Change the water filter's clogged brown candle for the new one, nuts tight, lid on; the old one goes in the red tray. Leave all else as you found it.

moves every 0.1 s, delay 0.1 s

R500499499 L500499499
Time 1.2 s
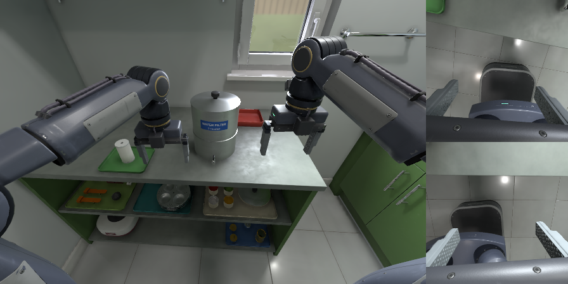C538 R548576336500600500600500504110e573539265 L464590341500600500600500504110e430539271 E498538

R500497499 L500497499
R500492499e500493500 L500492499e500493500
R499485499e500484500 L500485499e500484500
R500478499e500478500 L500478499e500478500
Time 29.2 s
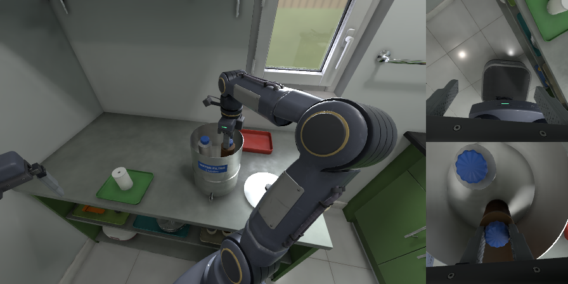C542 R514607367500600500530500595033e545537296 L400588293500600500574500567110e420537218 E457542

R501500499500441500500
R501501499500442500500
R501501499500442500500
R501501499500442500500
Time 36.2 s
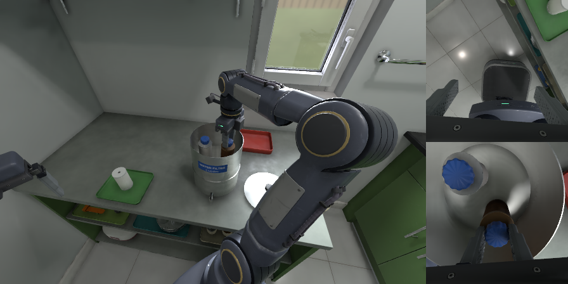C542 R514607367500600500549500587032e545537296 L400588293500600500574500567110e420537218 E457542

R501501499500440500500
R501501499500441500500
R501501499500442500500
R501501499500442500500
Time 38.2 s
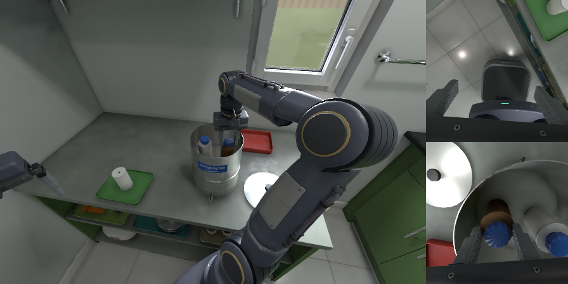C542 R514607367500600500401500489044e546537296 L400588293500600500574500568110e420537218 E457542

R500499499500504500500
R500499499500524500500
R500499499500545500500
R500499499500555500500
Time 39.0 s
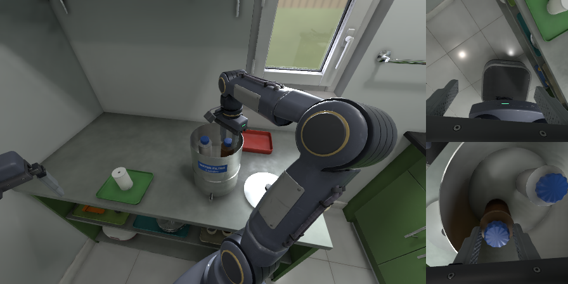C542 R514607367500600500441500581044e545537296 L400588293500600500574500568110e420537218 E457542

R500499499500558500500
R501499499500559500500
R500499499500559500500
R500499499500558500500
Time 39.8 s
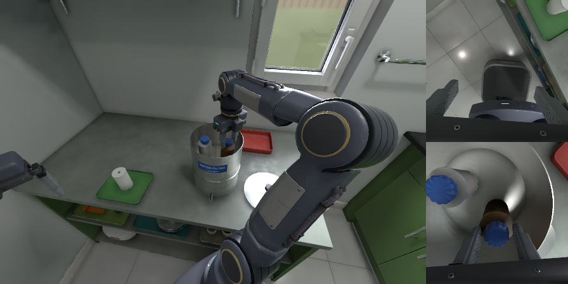C542 R515607367500600500586500551044e545537296 L400588293500600500574500568110e420537218 E457542

R500499499500558500500
R500499499500558500500
R500499499500559500500
R500499499500558500500
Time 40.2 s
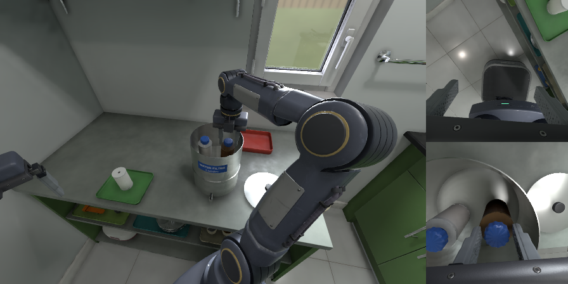C542 R514607367500600500595500470044e545537296 L400588293500600500574500568110e420537218 E457542

R500499498500558500500
R500499498500558500500
R501499499500558500500
R501499499501557500500
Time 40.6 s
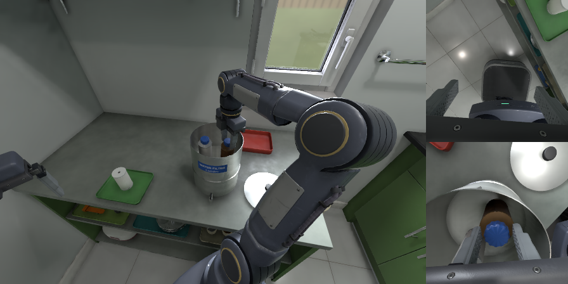C542 R514607367500600500542500409044e545537296 L400588293500600500574500567110e420537218 E457542

R500499499501555500500
R500499499500535500500
R500499499500515501500
hold
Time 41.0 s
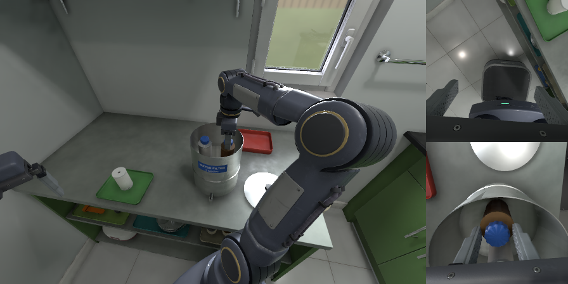C542 R514607367500600500481500402044e545537296 L400588293500600500574500568110e420537218 E457542

R501499499500500500478
hold
hold
hold
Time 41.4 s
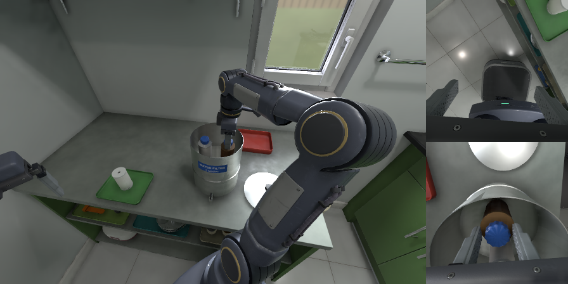C542 R515607367500600500481500402044e545537296 L400588293500600500574500568110e420537218 E457542

hold
hold
R500499499501496500500
R500499499501477500500
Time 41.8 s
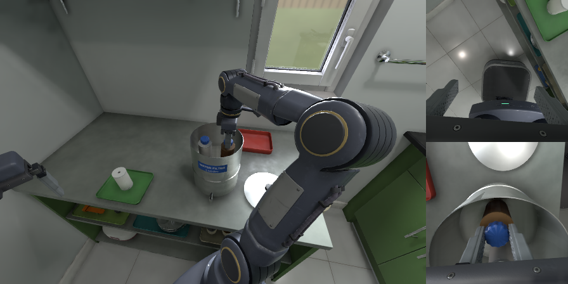C542 R515607367500600500483500402033e545537296 L400588293500600500574500567110e420537218 E457542

R500499499500456500500
R500499499500443500500
R500500499501441500500
R500500499500442500500
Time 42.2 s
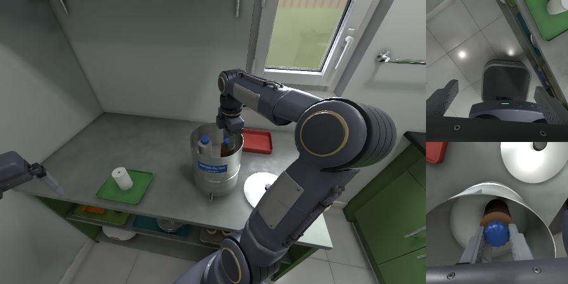C542 R514607367500600500551500414033e545537296 L400588293500600500574500568110e420537218 E457542

R500500499500441500500
R500500499500443501500
R500500499500442500500
R500500498500441500500
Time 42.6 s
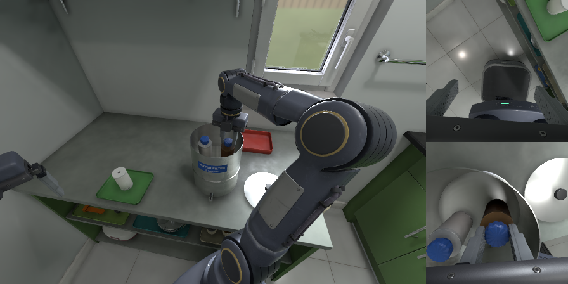C542 R514606367500600500598500481033e545537296 L400588293500600500574500568110e420537218 E457542

R501500498500442500500
R501500498500442500500
R501500498500441500500
R501500499500441500500
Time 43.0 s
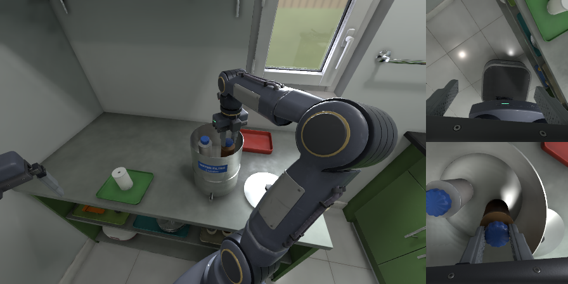C542 R514606367500600500586500552033e545537296 L400588293500600500574500568110e420537218 E457542

R501500499500443500500
R501501499500442500500
R501501499500442500500
R501501499500441500500
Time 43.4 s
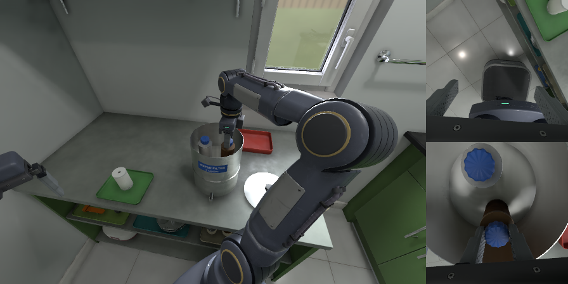C542 R514606367500600500520500598033e546537296 L400588293500600500574500567110e420537218 E457542

R501501499500442500500
R501501499500442500500
R501501499500442500500
R501501499500441500500
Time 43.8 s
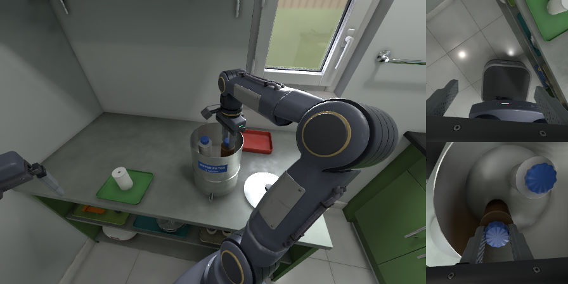C542 R514606367500600500441500581033e546537296 L400588293500600500574500568110e420537218 E457542

R501501499500441500500
R501501500500442500500
R501501500500445500500
R501501500500465500500
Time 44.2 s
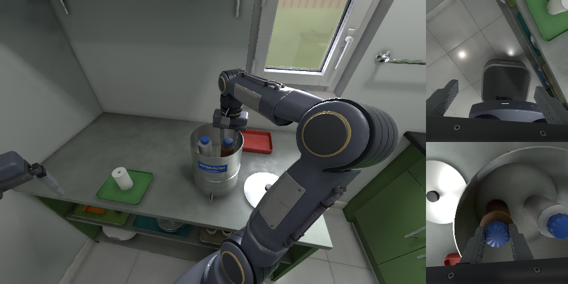C542 R514606367500600500400500501033e546537296 L400588293500600500574500568110e420537218 E457542

R501501500500486500500
hold
hold
R501501500500501500511
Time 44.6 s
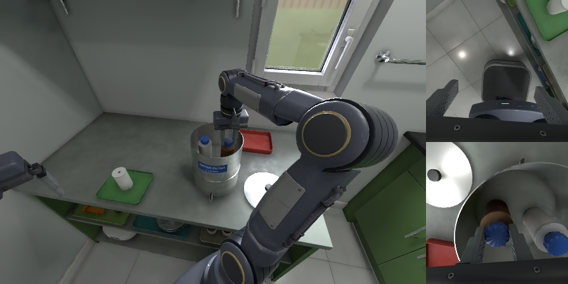C542 R514606367500600500401500488033e546537296 L400588293500600500574500568110e420537218 E457542

hold
hold
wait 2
R500500499
R500499498501504500500
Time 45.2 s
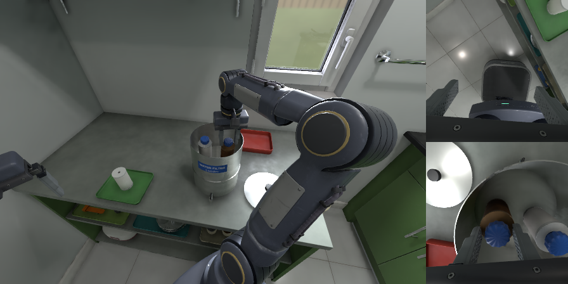C542 R514607367500600500401500489044e545537296 L400588293500600500574500567110e420537218 E457542

R500499498500523500500
R500499499500545500500
R500499499500556500500
R500499499500558500500
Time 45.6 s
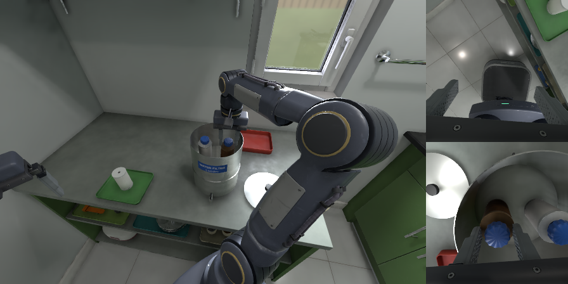C542 R514607367500600500402500520044e546537296 L400588293500600500574500567110e420537218 E457542

R500499499500557500500
R500499499500559500500
R501499499500559500500
R501499499500559500500
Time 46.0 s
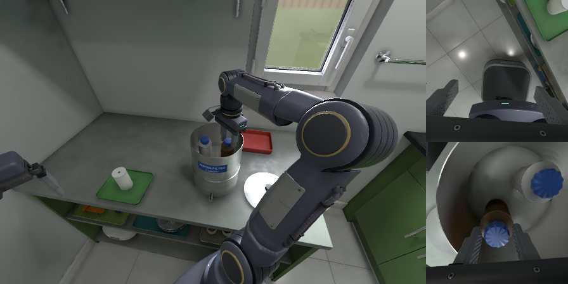C542 R514607367500600500449500586044e546537296 L400588293500600500574500567110e420537218 E457542

R500499499500558500500
R500499499500558500500
R500499499500557500500
R500499499500558500500
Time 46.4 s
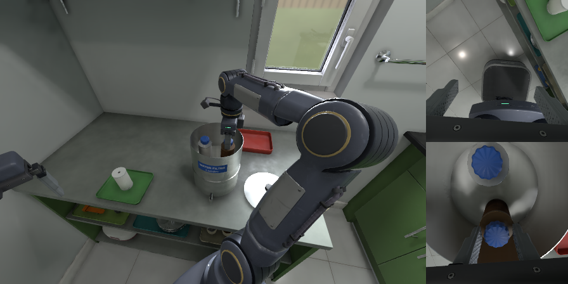C542 R514607367500600500530500595044e545537296 L400588293500600500574500568110e420537218 E457542

R500499499500558500500
R500499498500559500500
R501499498500558500500
R501499499500558500500
